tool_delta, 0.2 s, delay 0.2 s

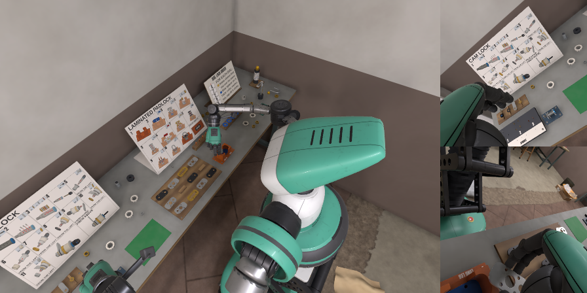R -18 1048 842, 0 100 -4, 1 -4 -100, 27, tips 15 25 124, 23 67 126, 6 67 125, -10 42 56, -22 42 51. L -278 746 154, 0 100 0, 82 0 -57, 96, tips 15 12 123, 21 -106 124, 4 -106 125, -13 -107 122, -28 -104 102. Base. Camera 1127, 0 77 64, 100 0 0

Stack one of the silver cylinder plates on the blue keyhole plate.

R525480500500505426485t501513497i499494499m500493498r500500500l501500500 L500500500 B500500500
